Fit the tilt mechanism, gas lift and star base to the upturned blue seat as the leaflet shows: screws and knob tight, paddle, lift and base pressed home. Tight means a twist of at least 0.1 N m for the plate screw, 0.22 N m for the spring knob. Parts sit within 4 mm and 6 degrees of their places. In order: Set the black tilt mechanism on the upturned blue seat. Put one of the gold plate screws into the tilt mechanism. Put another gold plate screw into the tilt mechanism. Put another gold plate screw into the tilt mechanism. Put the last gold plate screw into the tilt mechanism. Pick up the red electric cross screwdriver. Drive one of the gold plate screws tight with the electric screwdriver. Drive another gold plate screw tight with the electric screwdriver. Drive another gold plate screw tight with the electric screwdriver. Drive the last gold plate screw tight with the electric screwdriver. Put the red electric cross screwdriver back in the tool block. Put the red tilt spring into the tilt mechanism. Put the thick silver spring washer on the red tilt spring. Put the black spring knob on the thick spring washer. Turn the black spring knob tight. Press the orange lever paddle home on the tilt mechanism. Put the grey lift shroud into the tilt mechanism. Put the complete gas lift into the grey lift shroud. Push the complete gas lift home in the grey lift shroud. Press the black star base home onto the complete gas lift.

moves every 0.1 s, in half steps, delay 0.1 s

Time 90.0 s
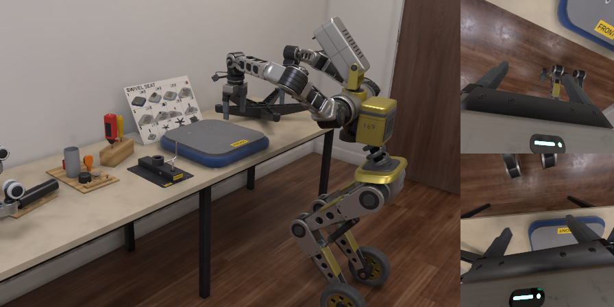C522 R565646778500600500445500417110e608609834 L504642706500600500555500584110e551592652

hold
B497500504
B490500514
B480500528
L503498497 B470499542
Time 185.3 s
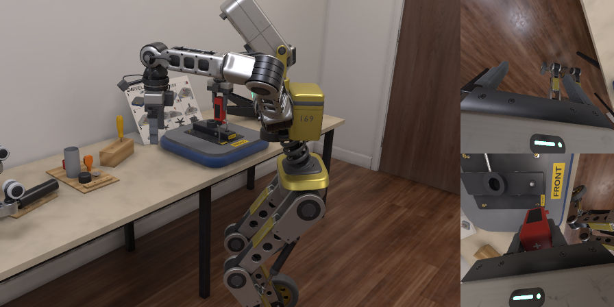C522 R488656775500600501587501451042e560594778 L449611558500600500500500600110e518562540

R502504501498502499500
R502494501
R502484501500500500500
R503478500
R501474498
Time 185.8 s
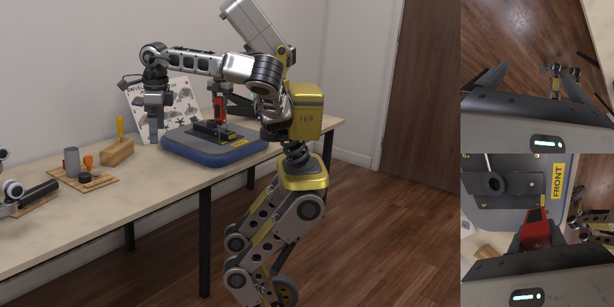C522 R488655775499600501587501451042e560594778 L448610559500600500500500600110e518562540

hold
R499498502
hold
hold
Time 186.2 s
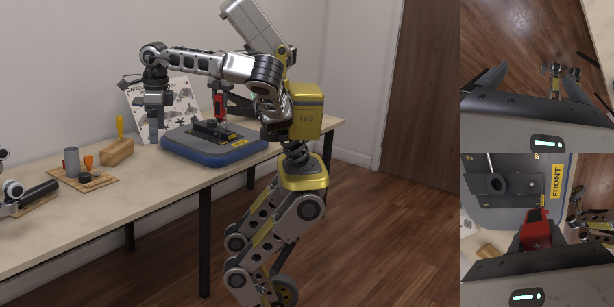C522 R488653775500600501587501451042e560594778 L448610558500600500500500600110e518562540

R523484486
R548468475
R564468487
R569476507498500499500e567494460
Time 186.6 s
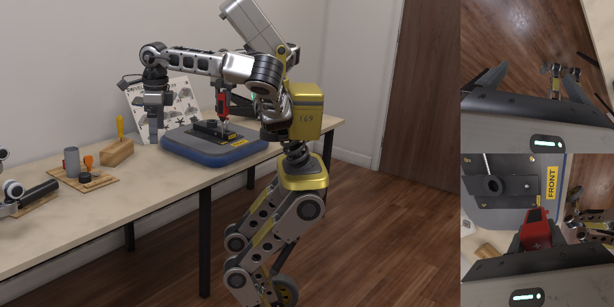C522 R495649772500600501587501451042e569591773 L448610558500600500500500600110e518562540

R568486535e561502460
R565494559
R563498571
R556498573500500500500
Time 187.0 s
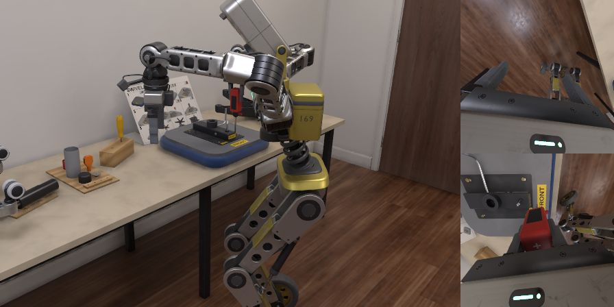C522 R510647781500600500587500451042e581591765 L448610558500600500500500600110e518562540

R525496575
R492498573500500500500e472506526
R477508557e465508531
R479514537e472508523
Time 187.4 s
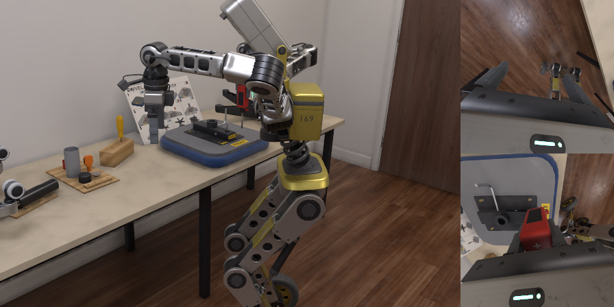C522 R513647797500600499587500451042e578592767 L448610558500600500500500600110e518562540

R487508518
hold
hold
R498498499
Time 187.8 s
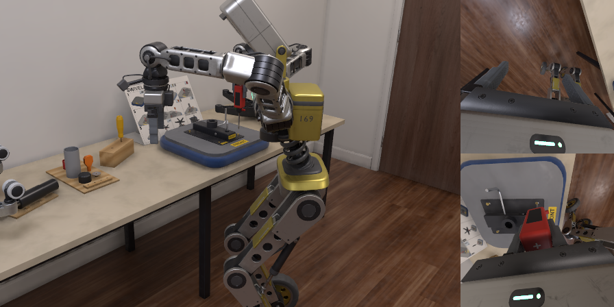C522 R511648801500600500587500451042e576593769 L448610558500600500500500600110e518563540

hold
hold
hold
R498498499
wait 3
R500502500
R500508500
